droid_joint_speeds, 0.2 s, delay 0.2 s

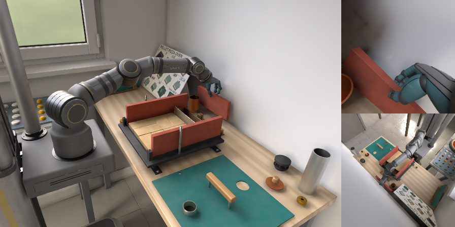R joints -24 71 -54 38 58 39 -10, 751 79 128, 16 1 -99, 99 -1 16, 13, tips 13 26 105, 19 51 106, 3 52 105. Torso joints 515. Base. Camera 7 -748 601, 45 75 -48, 87 -50 4

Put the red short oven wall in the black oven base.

[0.19, -0.28, -0.05, -0.38, -0.19, 0.65, 0.15, 1.00, 0.000, 0.000, 0.000, 0.000, 0.000, 0.000, 0.000, 0.000, 0.000, 0.000, 0.000, 0.000, 0.00]
